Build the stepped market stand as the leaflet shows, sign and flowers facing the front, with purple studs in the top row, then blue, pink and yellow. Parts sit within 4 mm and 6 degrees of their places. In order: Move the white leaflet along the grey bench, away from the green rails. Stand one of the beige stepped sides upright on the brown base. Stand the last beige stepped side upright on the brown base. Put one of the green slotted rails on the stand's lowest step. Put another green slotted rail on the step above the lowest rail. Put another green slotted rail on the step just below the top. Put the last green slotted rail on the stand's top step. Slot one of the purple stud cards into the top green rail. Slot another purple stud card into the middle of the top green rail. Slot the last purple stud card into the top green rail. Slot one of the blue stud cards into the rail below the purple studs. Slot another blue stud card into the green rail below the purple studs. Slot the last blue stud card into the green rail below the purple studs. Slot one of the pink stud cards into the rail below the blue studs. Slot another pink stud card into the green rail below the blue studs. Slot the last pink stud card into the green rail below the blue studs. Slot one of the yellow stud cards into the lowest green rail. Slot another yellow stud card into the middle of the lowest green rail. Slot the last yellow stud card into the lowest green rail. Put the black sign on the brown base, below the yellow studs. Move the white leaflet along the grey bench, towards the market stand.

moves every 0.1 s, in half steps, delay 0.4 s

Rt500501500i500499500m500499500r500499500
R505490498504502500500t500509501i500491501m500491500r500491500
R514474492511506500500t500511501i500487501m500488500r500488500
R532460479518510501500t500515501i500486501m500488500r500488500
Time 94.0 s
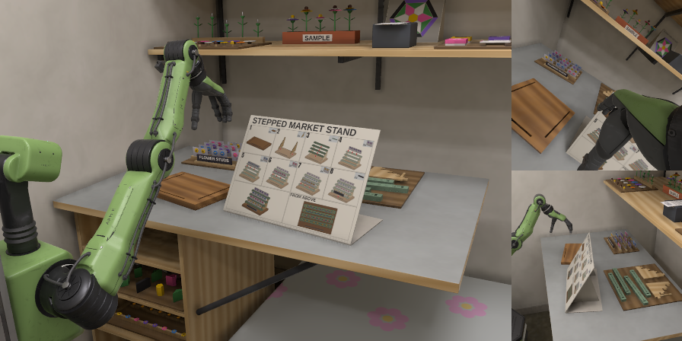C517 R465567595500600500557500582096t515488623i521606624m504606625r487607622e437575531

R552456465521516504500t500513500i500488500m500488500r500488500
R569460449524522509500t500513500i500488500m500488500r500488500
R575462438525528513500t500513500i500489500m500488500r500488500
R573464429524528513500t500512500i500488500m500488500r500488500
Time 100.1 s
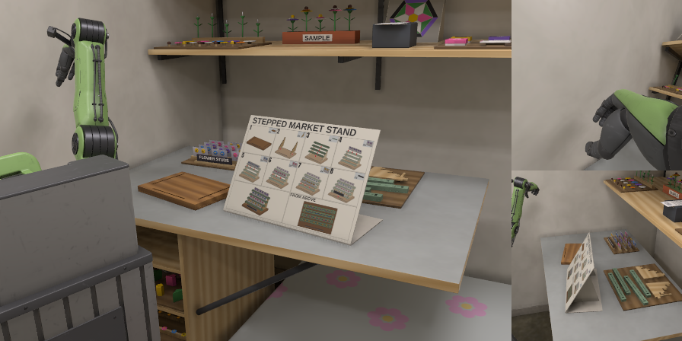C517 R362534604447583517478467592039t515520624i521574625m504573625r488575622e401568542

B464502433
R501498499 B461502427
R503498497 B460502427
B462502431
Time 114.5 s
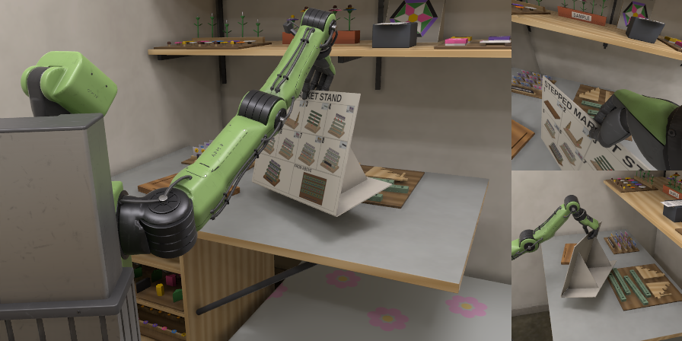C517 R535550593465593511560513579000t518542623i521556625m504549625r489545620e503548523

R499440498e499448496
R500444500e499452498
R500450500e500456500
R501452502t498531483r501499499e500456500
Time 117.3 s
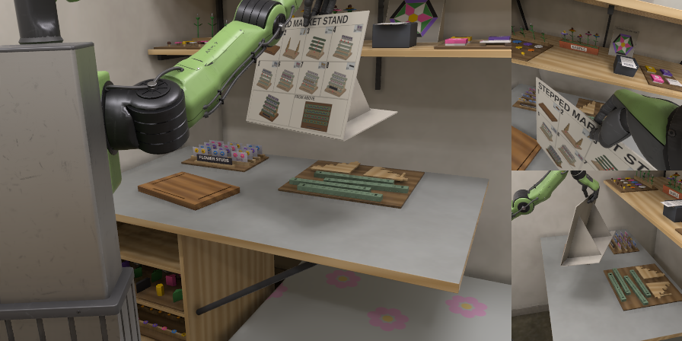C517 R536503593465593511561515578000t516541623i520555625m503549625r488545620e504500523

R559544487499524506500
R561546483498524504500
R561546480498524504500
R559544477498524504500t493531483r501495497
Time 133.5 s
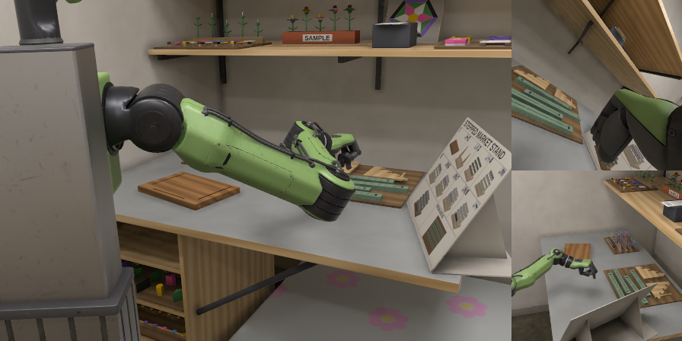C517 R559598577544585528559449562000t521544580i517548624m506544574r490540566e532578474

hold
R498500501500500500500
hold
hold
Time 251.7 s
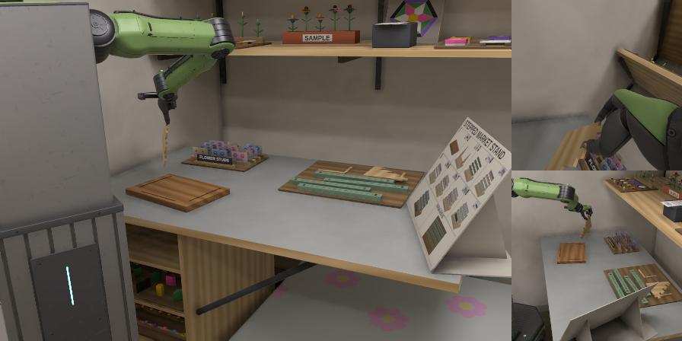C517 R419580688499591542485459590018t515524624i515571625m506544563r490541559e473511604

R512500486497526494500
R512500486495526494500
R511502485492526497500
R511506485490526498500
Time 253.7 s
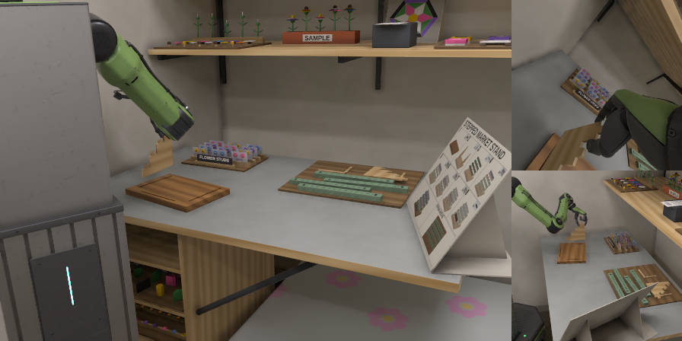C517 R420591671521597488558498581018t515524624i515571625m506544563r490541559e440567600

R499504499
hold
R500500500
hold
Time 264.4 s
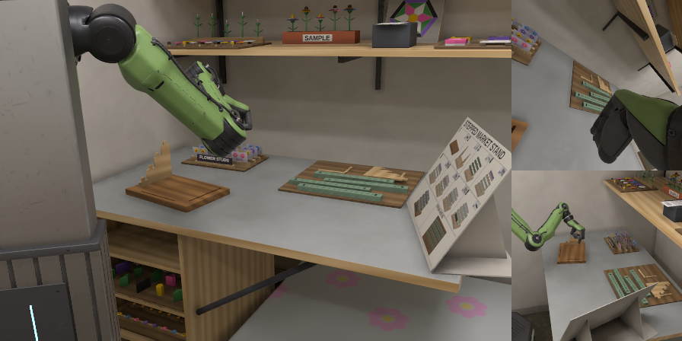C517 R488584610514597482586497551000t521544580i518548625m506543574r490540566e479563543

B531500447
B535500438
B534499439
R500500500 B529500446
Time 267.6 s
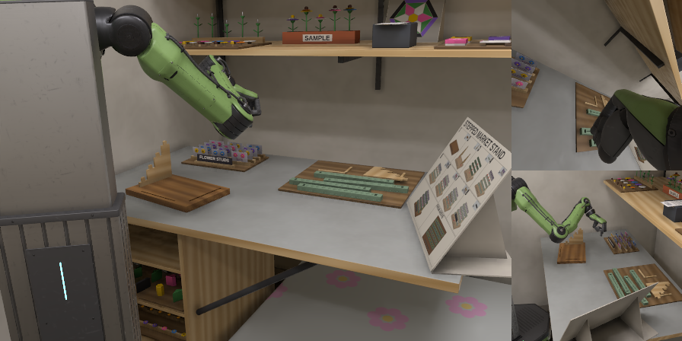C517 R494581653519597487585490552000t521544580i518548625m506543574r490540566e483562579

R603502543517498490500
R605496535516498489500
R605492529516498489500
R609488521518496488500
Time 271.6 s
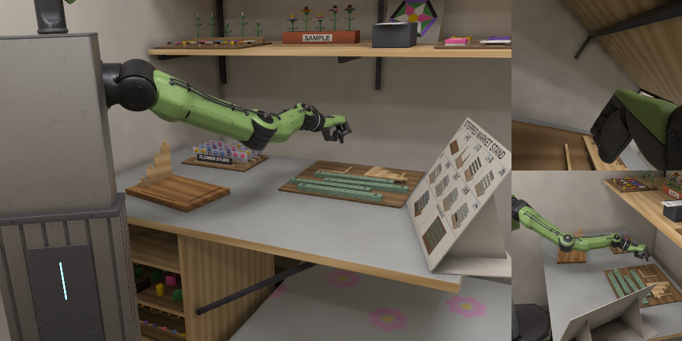C517 R571604673544585528572448545000t521544580i518548625m506543574r490540566e499572582

R497542501e500544500
R497532501e503540499
R500520500e503528499
R500510500e500514500
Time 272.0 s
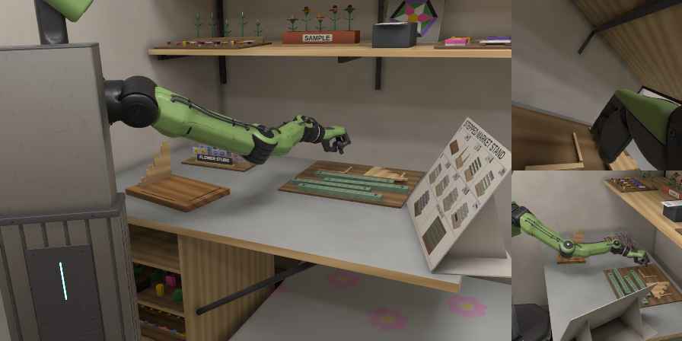C517 R571614673544585528572448545000t521544580i518548625m506543574r490540566e499582582

hold
hold
R502502496
R503504497498500499500
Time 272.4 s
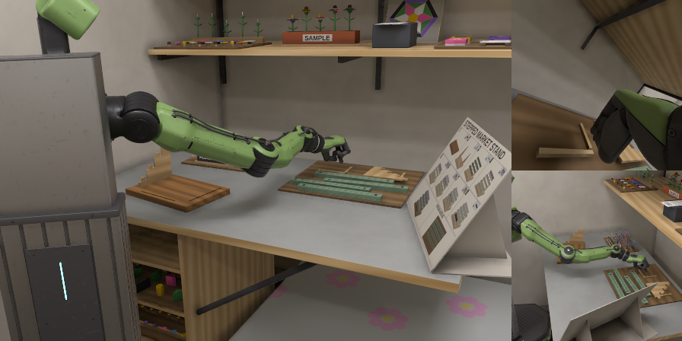C517 R571622673544585528572448545000t521544580i518548625m506543574r490540566e499590582

hold
R500500500
hold
hold
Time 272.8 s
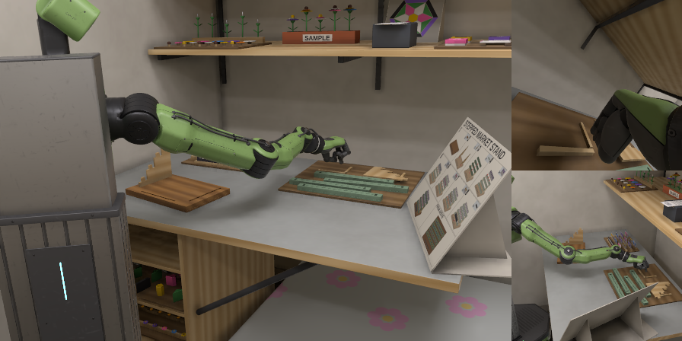C517 R571622673544585528572448545000t521544580i518548625m506543574r490540566e499591582

R500504500
R500518500e501518498
R498532499e501534498
R500538500e501540498
R502528501e500530500
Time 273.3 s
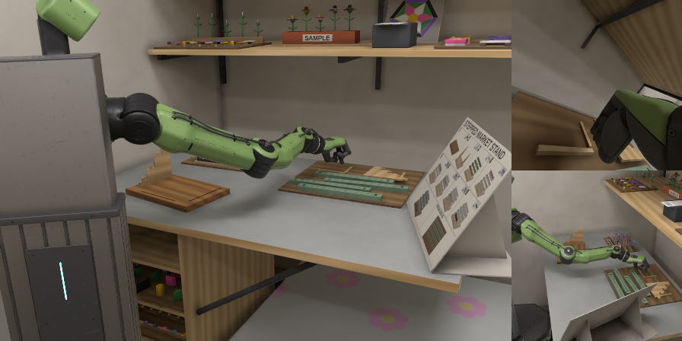C517 R572622673544585528572448545000t521544580i518548625m506543574r490540566e499591582

R500512500
hold
R498498499
hold
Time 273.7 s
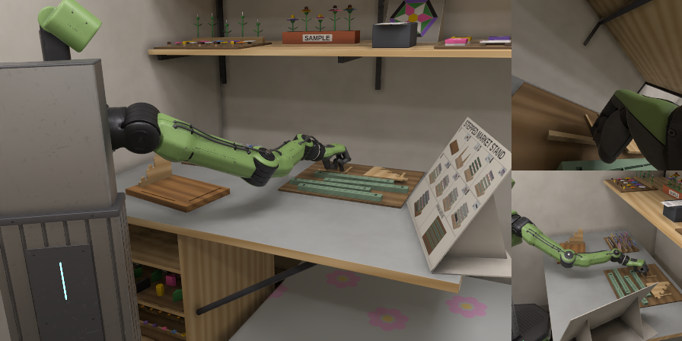C517 R572629673544585528572448545000t521544580i518548625m506543574r490540566e499596582

hold
R494500493500502500500
R489500486
R484500482500504500500
R483500479500506500500i500497499
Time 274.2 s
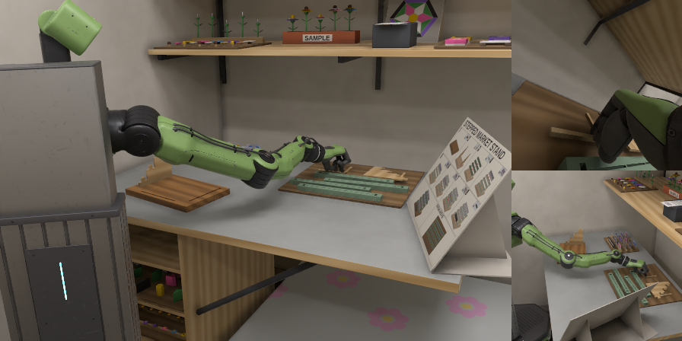C517 R572630673544585528572448545000t521544580i518548625m506543574r490540566e499598582

R480500476500506500500
R476502474501506498500i500495498
R472502470501508498500i500494498
R471504467500510500500i500494498
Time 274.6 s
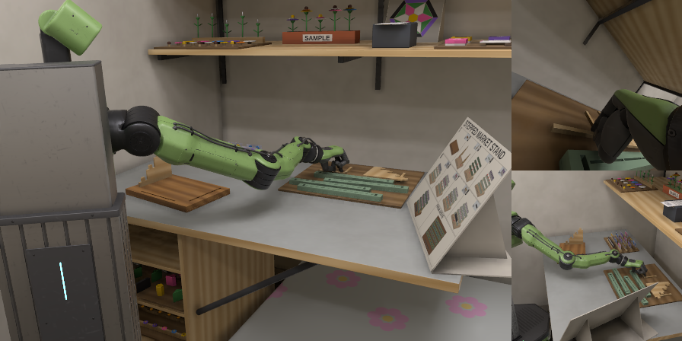C517 R570630671545585527573447544000t521544580i517552626m506543574r490540566e501598578

R469506467498512499500i501490497
R471506467498514499500
R470502469500516500500i500499500
R470502469500516500500i499503501
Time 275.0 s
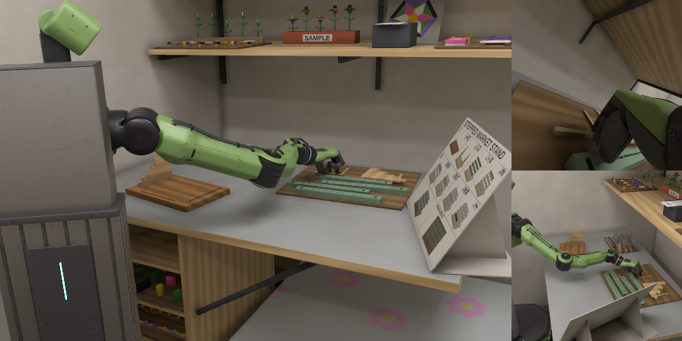C517 R565629665547584525574446540000t521544580i516552626m506543574r490540566e505594571

R471502467498516499500i499503501
R471502466498518499500i500502501
R471502466498518499500t501499501
R471502466498518499500i500501500
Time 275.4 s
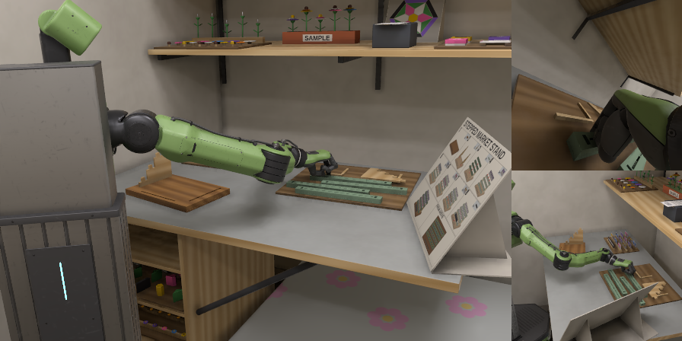C517 R558630658551584520577445532000t521545580i518545624m506543574r490540566e508590566

R471502466498516499500
R471502466498516499500i500499500
R471502466498516499500t500498501i500498499
R471502466498516499500
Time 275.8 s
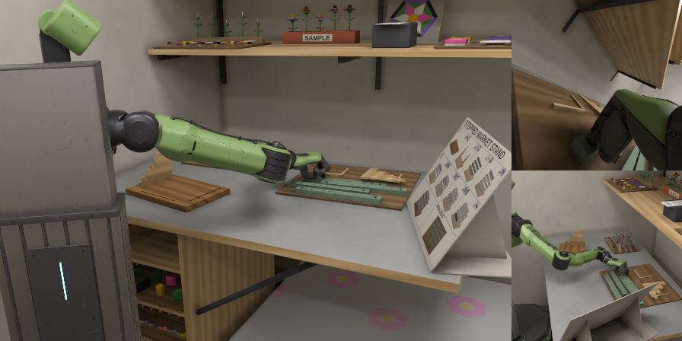C517 R552630650554583513580445522000t521545580i517549625m506543574r490540566e508590565

R472502464498514499500i500499500
R472502464498514499500i500498500
R472502464498512499500
R473502466499512497500
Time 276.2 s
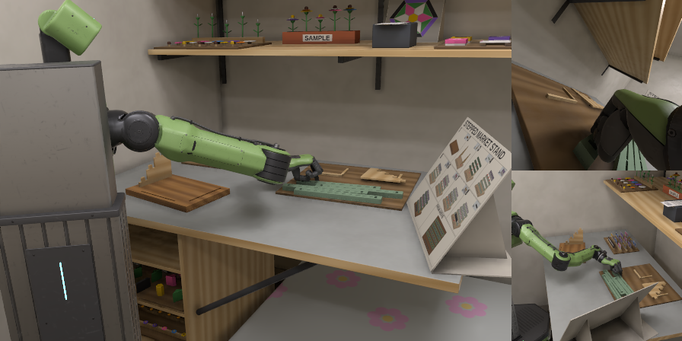C517 R545630643555583506582444513000t521545580i517549625m506543574r490540566e508590564

R480502471498510499500
R485504478498508499500
R493504486
hold
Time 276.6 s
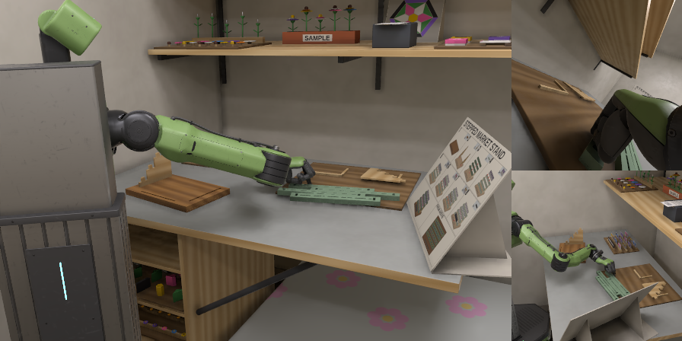C517 R539630636556583500582444505000t521544580i517548625m506543574r490540566e508591563

R503504499
R504504500
R504504500
Ri500501500
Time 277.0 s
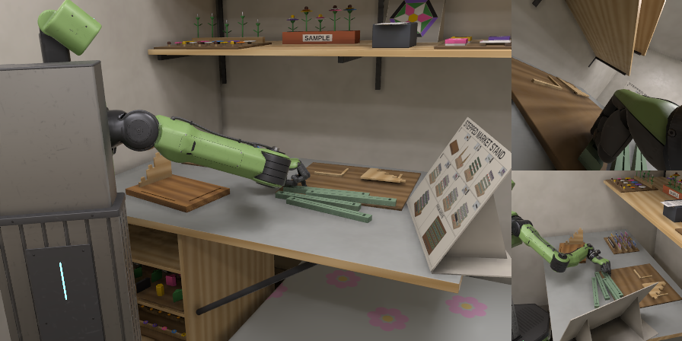C517 R535629631557582497582443501000t521544580i517548624m506543574r490540566e508592562

Rt500499501
hold
Ri499502501
R504494500e501488498
R504478500i499503501e501472498
R503462499i499502501e501458498
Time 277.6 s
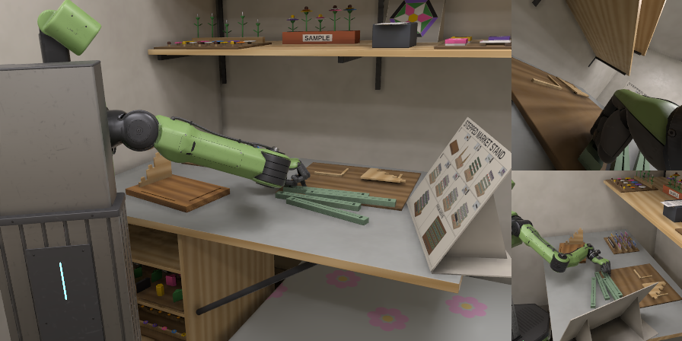C517 R535629631557582497582443501000t521544580i518547624m506543574r490540566e508592562

R498458499t500501500i500501500e501458498
R498470499t500501499i500499500e501468498
hold
hold
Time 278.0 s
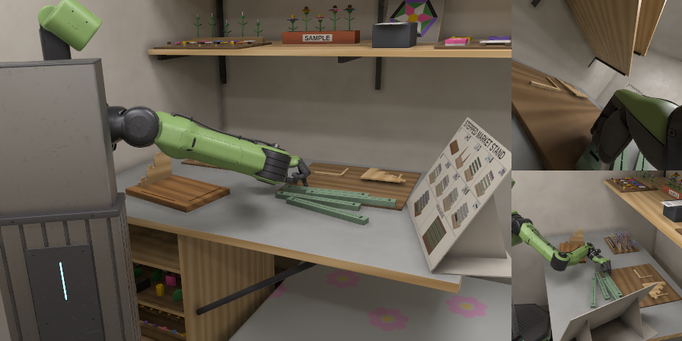C517 R536626631557582497582443501000t521543581i517548625m506543574r490540566e508590562

hold
hold
R501496503500498500500
R508486512498496499500
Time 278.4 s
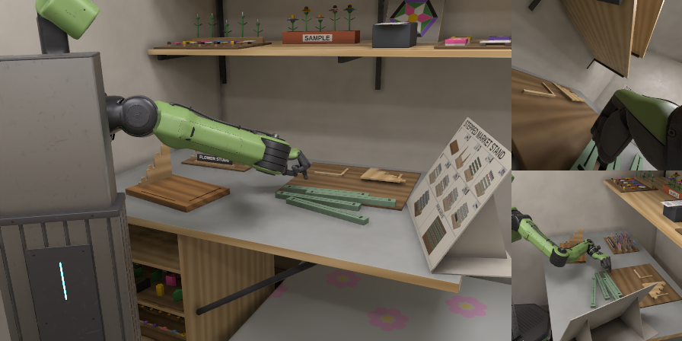C517 R536621631557582497582443501000t521544580i517548625m506543574r490540566e508583562

R517478525498494499500
R535488546499488502500
R549502563499480506500
R558512571500474509500
R565514576503470508500
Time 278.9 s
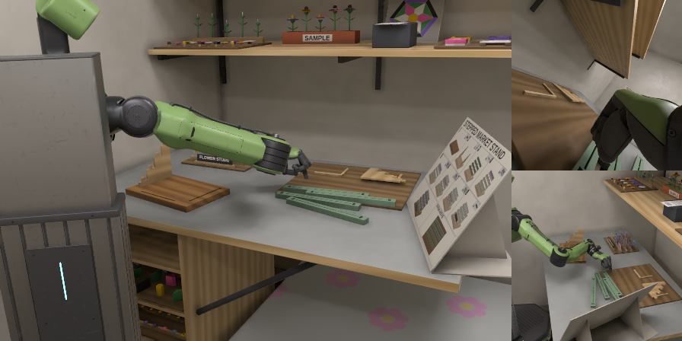C517 R536620632557582497582443503000t521544580i517548625m506543574r490540566e508583562

R566508575504466506500
R563500571504466502500
R562494564504466500500
R558492556505466498500
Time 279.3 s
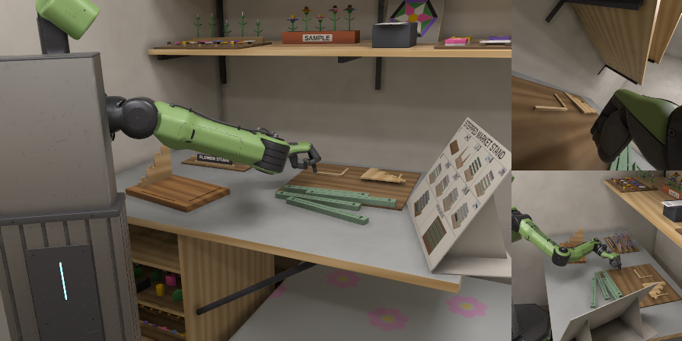C517 R546620645554584504583446514000t521544580i517548625m506543574r490540566e507584565

R545498542505472498500
R530506526505480498500
R517512512503488499500
R507516503500494500500
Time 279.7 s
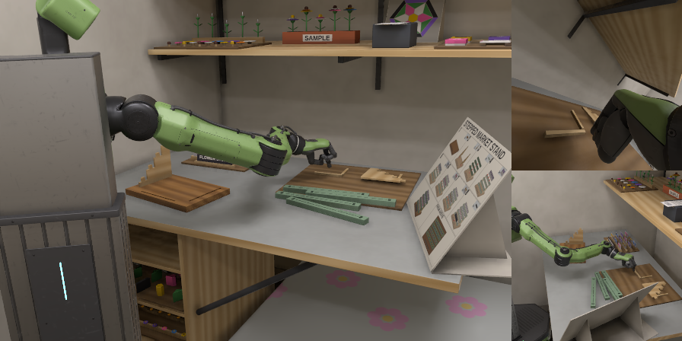C517 R560620661549586518579448533000t521544580i517548625m506543574r490540566e505586570

R502510501502496501500
hold
R500498500500500500500
hold
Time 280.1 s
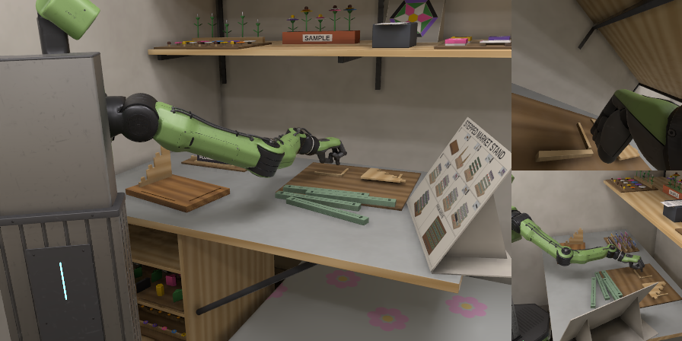C517 R567622668546585527573447543000t521544580i517548625m506543574r490540566e503588574

hold
R498500499
R498510499e500510500
R500524500e500524500
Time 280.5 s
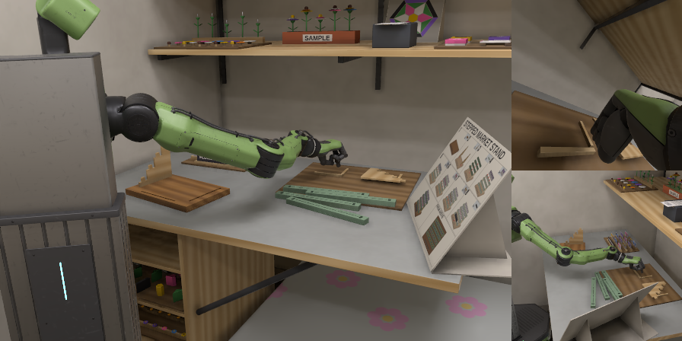C517 R568623668545585528572447544000t521544580i517548625m506543574r490540566e503588574

R500536500e500536500
R499532502e500534500
R499518502e500520500
hold
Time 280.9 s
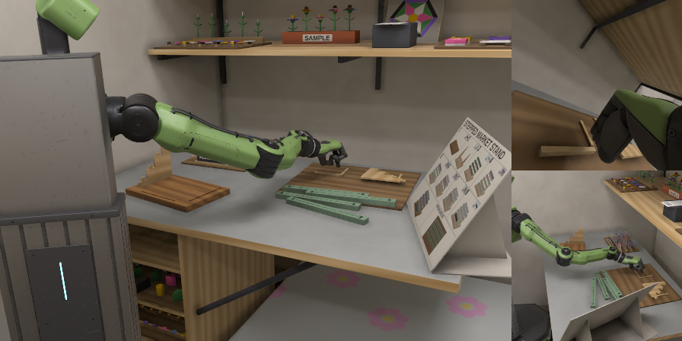C517 R568624668545585528572447544000t521544580i517548625m506543574r490540566e503589574

hold
hold
hold
R500504500
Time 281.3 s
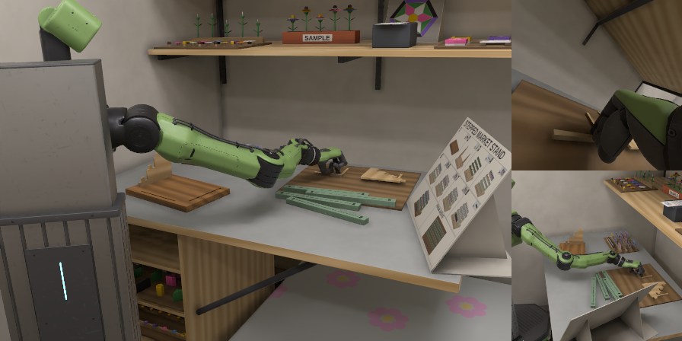C517 R568630668545585528572447544000t521544580i517548625m506543574r490540566e503596574

R499506497500498500500
R494504493
R488502488500502500500
R483502484500504500500
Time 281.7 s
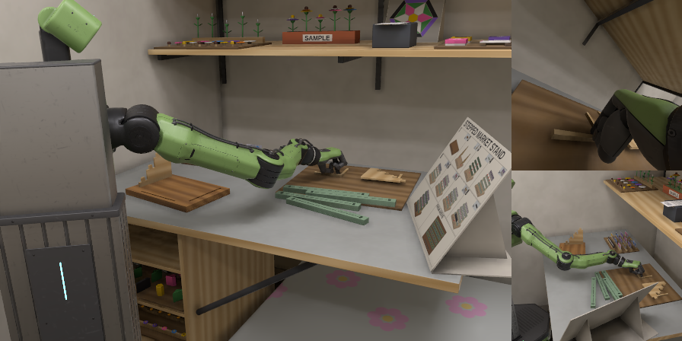C517 R568630668545585528572447544000t521544580i517548625m506543574r490540566e503596574

R482502481500504500500
R477502477500504500500i501496499
R474500475500506500500
R470502474499506497500
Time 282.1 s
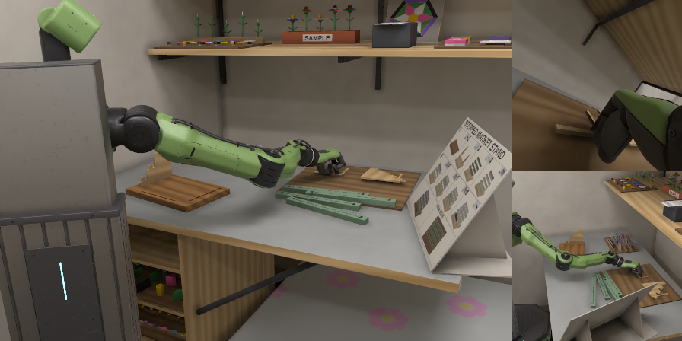C517 R566631667545585528572447544000t521544580i516552626m506543574r490540566e504595572

R467502470499508497500i501494498
R465502470501512498500i501493498
R465502470500514500500
R464502471498516499500
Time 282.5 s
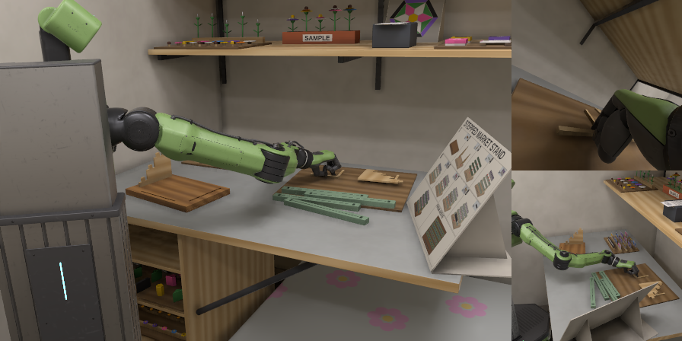C517 R561631662547584527573446541000t521544580i517553626m506543574r490540566e507590567

R464502471498516499500i501491497
R465502470500516500500i501490497
R466500468500516500500i501490496
R465502470498514499500i501490496
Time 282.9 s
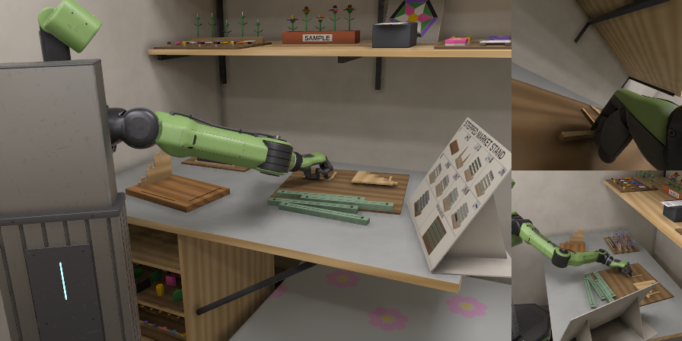C517 R554631655551583522576444534000t521544580i517552626m506543574r490540566e510585563

R465502470497514501500
R468504469498512499500i501494498
R468504469498512499500
R466504468498510499500
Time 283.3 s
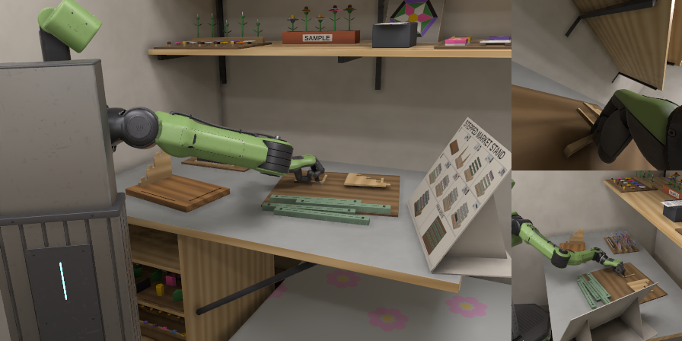C517 R547631648554583516579444525000t521544580i517547624m506543574r490540566e510585562

R467504470500510500500
R472502475500508500500i501495498
R480502480497506501500
R490502489i500496498
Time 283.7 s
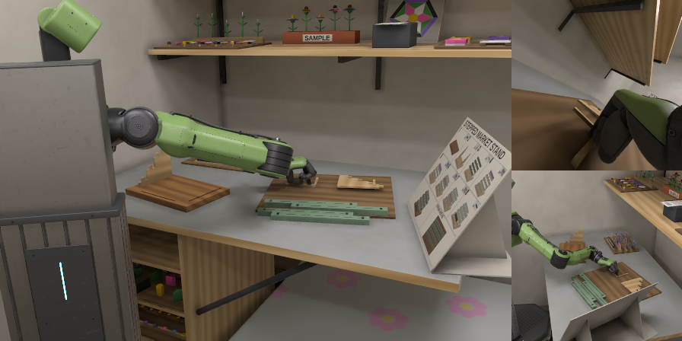C517 R540631641556582511580443518000t521544580i518546624m506543574r490540566e510586561

hold
R500504500
R504504502
hold
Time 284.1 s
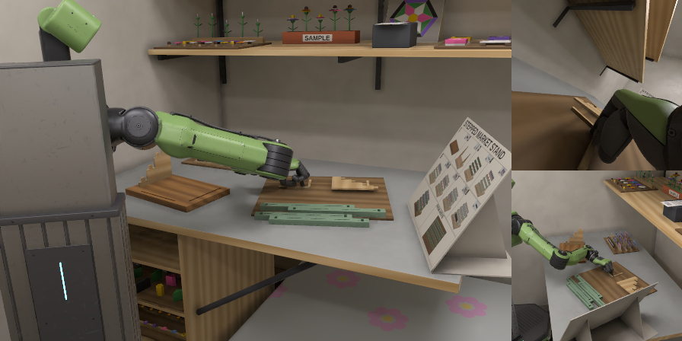C517 R535631637556582508581443514000t521544580i518546624m506543574r490540566e509586561

Ri499500500
hold
hold
R502498501i500498499
R502484501i500498499e500480500
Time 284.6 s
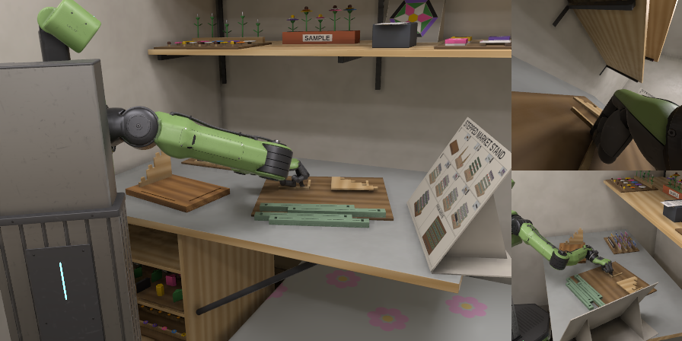C517 R535631636556582507581443514000t521544580i518545624m506543574r490540566e509587561

R502468501e501462498
R501456498e501454498
R500460500i500501500e500458500
R502472501e500470500
Ri500502501
hold
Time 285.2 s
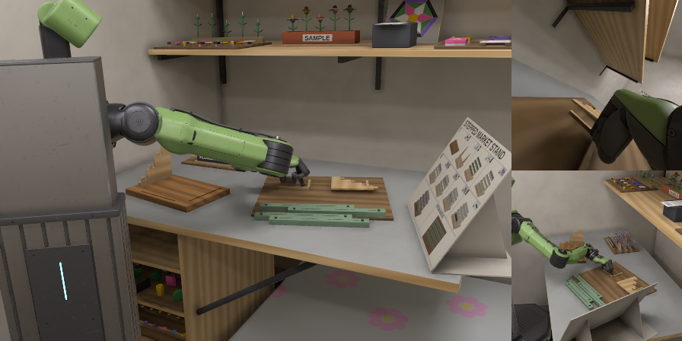C517 R535627637556583507581444514000t521543580i518544623m506543574r490540566e509583561

hold
Ri499502501
Ri499502501
R497492501501500498500
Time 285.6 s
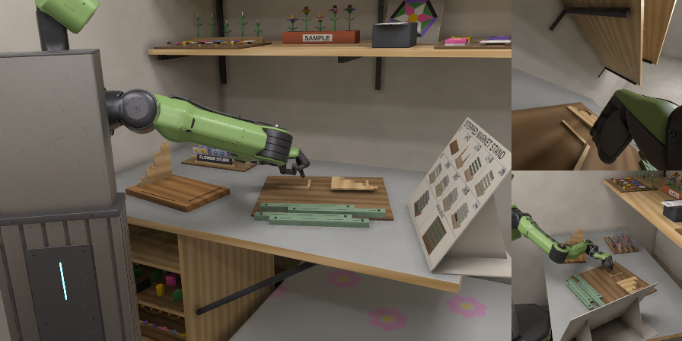C517 R535621636556583507581444514000t521543580i518544623m506543574r490540566e509577560

R497476501500502496500
R499464502499504493500
R499466502499504493500
R497478501
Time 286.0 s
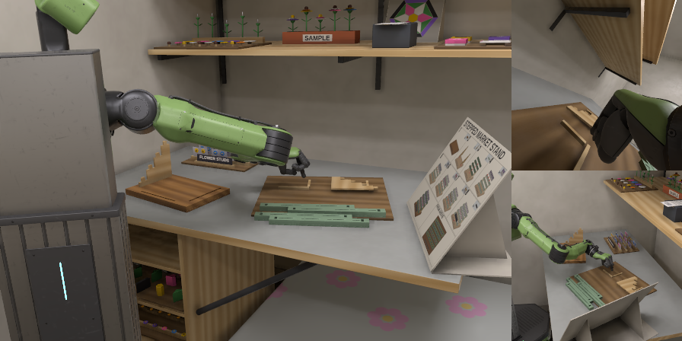C517 R535621636556582507581443514000t521544580i517547624m506543574r490540566e509577560

R498490499
hold
hold
R500498500
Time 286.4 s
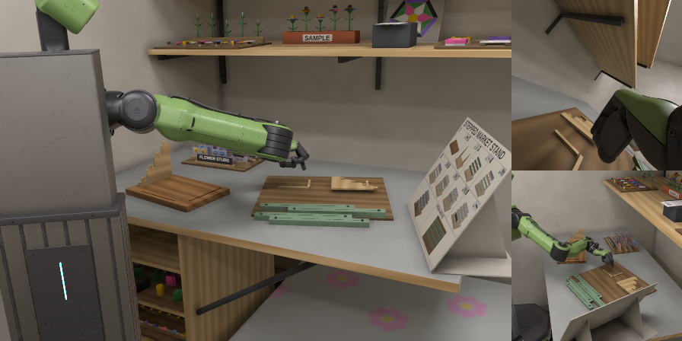C517 R535615637560580506579440513000t521544580i517548625m506543574r490540566e510575562

hold
Rt500500504i499505501
Rt499496522i498521504
Rt496476541i497541503
Rt495452539i499548499
Rt495448522i500538496
Rt498466504
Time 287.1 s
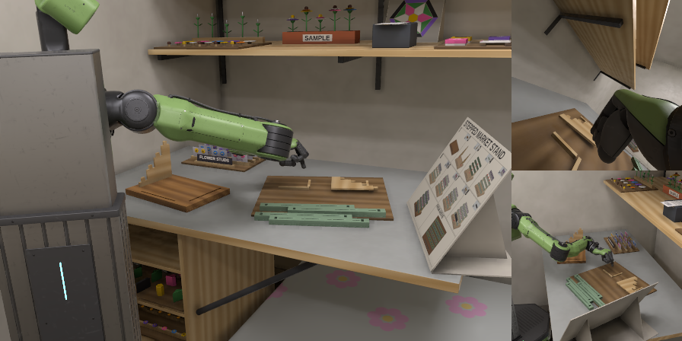C517 R535614637560580505579440513000t521544581i517549625m506543574r490540566e510574562

Rt499484498
Ri500503499
hold
hold
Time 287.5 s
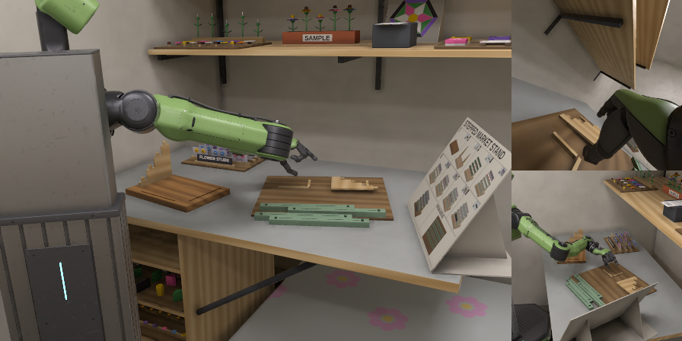C517 R535614637560580505579440513052t516504626i515598626m506543574r490540566e510574562

hold
hold
hold
R500496500
